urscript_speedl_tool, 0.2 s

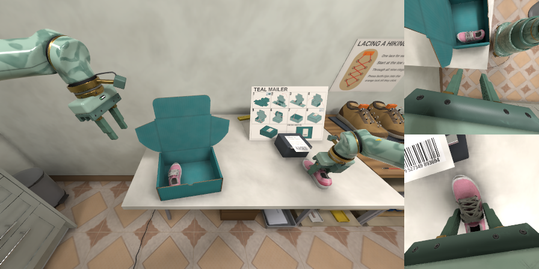R 504 516 396, 1 98 18, 100 0 -3, 50. L -255 260 354, 19 98 3, -17 7 -98, 40. Base. Head 0 38. Camera 1393, 0 62 79, 100 0 0

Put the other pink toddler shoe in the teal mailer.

speedl(in_tool([-0.003, -0.001, -0.001, 0.00, 0.00, 0.00]), a=5) # right
rq_move(163) # right
speedl(in_tool([0.000, 0.000, 0.000, 0.00, 0.00, 0.00]), a=5) # left
rq_move(162) # left
set_base([0.000, 0.000, 0.00])
set_head([0.00, 0.00])
